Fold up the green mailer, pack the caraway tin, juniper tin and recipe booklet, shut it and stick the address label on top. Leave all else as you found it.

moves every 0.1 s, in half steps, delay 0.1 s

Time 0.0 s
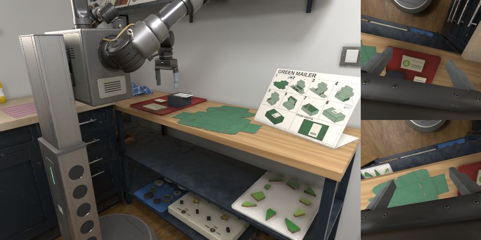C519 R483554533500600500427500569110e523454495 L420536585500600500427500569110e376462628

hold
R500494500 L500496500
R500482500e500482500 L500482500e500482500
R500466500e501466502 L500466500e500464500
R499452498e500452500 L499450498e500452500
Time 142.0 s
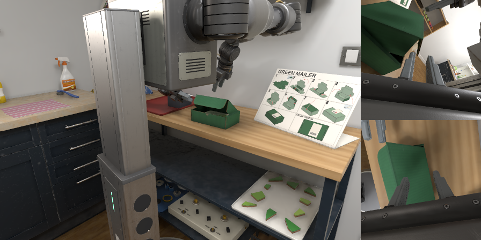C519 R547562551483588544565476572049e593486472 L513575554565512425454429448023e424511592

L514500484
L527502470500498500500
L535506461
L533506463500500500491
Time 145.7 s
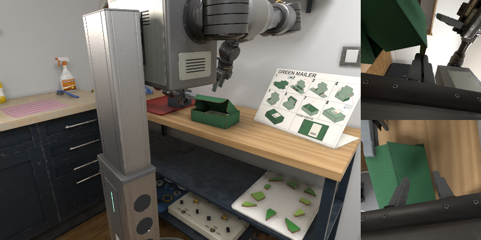C519 R547562551483588544565476572049e593486472 L519572545563504422486402484002e427517591

L509528510567500442500
L509518510551500454500
L506510507532500472500
L499498498500500500500
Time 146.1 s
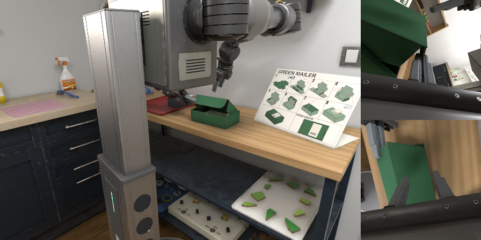C519 R547562551483588544565476572049e593486472 L520577547566512426455427448002e430515593

L493488491470500525500
L491480490453500540500
L493478490448500544510
L494480493455500538500
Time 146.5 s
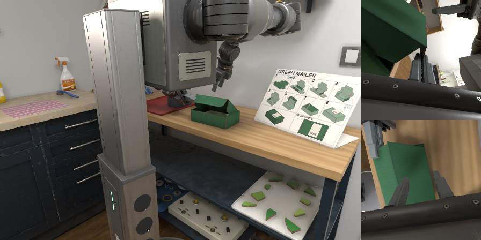C519 R547562551483588544565476572049e593486472 L519574546564509424469412464002e429515592

L496484495465500531525
L497490497477500521500
L498492499485500513504
L491496511491500505500
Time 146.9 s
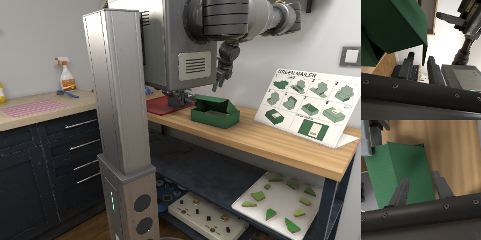C519 R547562551483588544565476572049e593486472 L518572545563504422488402485030e427516592

L480498524
L471500535
L467498538
L477498527
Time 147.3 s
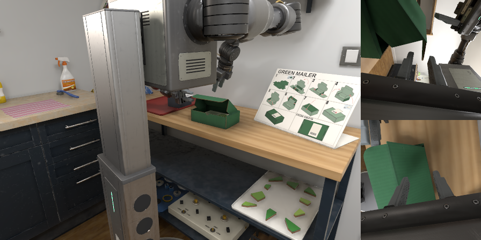C519 R547562551483588544565476572049e593486472 L514571550563503422489401488030e425515591

hold
hold
hold
L500500500
